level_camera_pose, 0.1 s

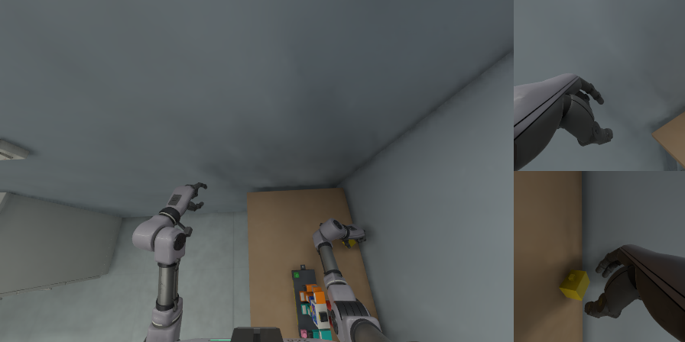R 481 915 26, 42 70 -58, 82 0 58, 59, tips 15 10 124, 24 84 125, 5 84 125, -11 40 66, -27 37 60. L -214 649 185, 29 91 31, -7 34 -94, 32, tips 15 -14 124, 23 -78 126, 5 -43 74, -11 -40 66, -27 -38 59. Base. Head 0 66. Camera 980, 0 91 41, 100 0 0
R620729256542570442582500558059t500500500i500500500m500500500r500500500l500500500 L446662296529591531493534406032t500500500i500500500m500500500r500500500l500500500 B500500500 E500500

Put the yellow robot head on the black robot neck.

R620731257542570442582500558060t500499500 L447662296529591531493534406032t500499500i500501500
